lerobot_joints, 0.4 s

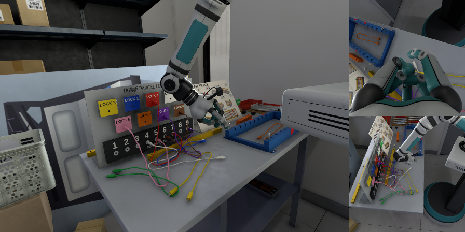R joints -42 48 96 -25 77 -20, 437 200 159, -16 -69 -70, 16 69 -71, 24, tips 0 16 121, 15 -5 147, -15 -20 76, 12 -15 98, -16 -5 147. Torso joints 766. Base. Camera -143 524 386, 94 -23 -27, -25 -97 -7
{"j1.pos": -41.5, "j2.pos": 47.7, "j3.pos": 96.2, "j4.pos": -24.9, "j5.pos": 76.6, "j6.pos": -20.5, "grip.pos": 15, "thumb_x.pos": 0.0, "thumb_y.pos": 16.3, "thumb_z.pos": 121.0, "index_x.pos": 15.5, "index_y.pos": -5.1, "index_z.pos": 146.7, "middle_x.pos": -14.9, "middle_y.pos": -20.5, "middle_z.pos": 75.8, "ring_x.pos": 11.8, "ring_y.pos": -15.0, "ring_z.pos": 97.9, "little_x.pos": -15.9, "little_y.pos": -5.0, "little_z.pos": 146.6, "t1.pos": 765.7, "forward.pos": 0.0, "left.pos": 0.0, "turn_left.pos": 0.0}

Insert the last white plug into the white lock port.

{"j1.pos": -41.3, "j2.pos": 47.5, "j3.pos": 96.5, "j4.pos": -24.9, "j5.pos": 76.4, "j6.pos": -20.6, "grip.pos": 20, "thumb_x.pos": 0.0, "thumb_y.pos": 27.3, "thumb_z.pos": 103.2, "index_x.pos": 15.9, "index_y.pos": -5.4, "index_z.pos": 147.0, "middle_x.pos": -12.8, "middle_y.pos": -18.2, "middle_z.pos": 91.4, "ring_x.pos": 12.6, "ring_y.pos": -17.4, "ring_z.pos": 93.5, "little_x.pos": -16.5, "little_y.pos": -5.4, "little_z.pos": 146.8, "t1.pos": 765.7, "forward.pos": -10.3, "left.pos": 22.1, "turn_left.pos": 0.0}
